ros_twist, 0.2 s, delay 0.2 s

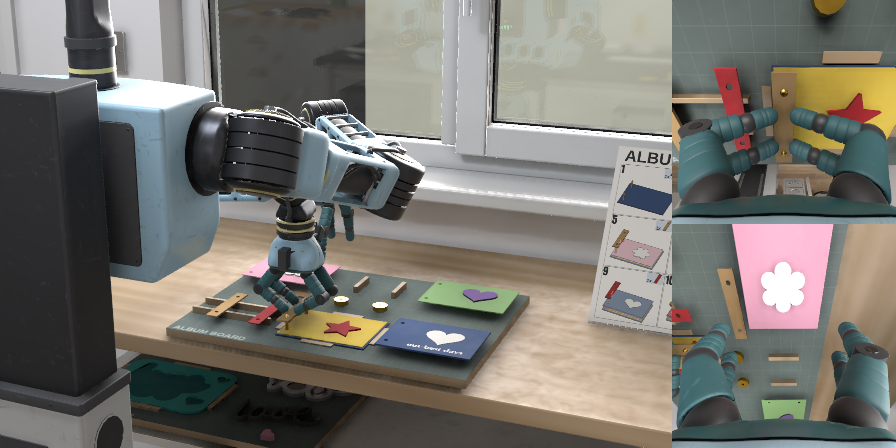R 552 -99 889, 0 0 -100, 100 1 0, 112, tips 19 -64 131, 19 65 131, -19 65 131, -19 -64 131. L 359 -136 834, 0 1 -100, 0 -100 -1, 9, tips 19 13 109, 19 -13 109, -19 -13 109, -19 13 109. Base. Camera -1130 -885 1513, 87 40 -30, 41 -91 -1

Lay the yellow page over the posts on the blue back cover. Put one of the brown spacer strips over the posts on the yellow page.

right_twist: {linear: {x: 0.000, y: 0.000, z: 0.000}, angular: {x: 0.00, y: 0.00, z: 0.00}}
right_gripper: {position: 0.112}
right_thumb: {thumb_x: 0.000, thumb_y: 0.000, thumb_z: 0.000}
right_index: {index_x: 0.000, index_y: 0.000, index_z: 0.000}
right_middle: {middle_x: 0.000, middle_y: 0.000, middle_z: 0.000}
right_ring: {ring_x: 0.000, ring_y: 0.000, ring_z: 0.000}
left_twist: {linear: {x: 0.001, y: 0.000, z: -0.034}, angular: {x: 0.00, y: 0.00, z: 0.00}}
left_gripper: {position: 0.000}
left_thumb: {thumb_x: 0.000, thumb_y: 0.000, thumb_z: 0.000}
left_index: {index_x: 0.000, index_y: 0.000, index_z: 0.000}
left_middle: {middle_x: 0.000, middle_y: 0.000, middle_z: 0.000}
left_ring: {ring_x: 0.000, ring_y: 0.000, ring_z: 0.000}
cmd_vel: {linear: {x: 0.000, y: 0.000}, angular: {z: 0.00}}
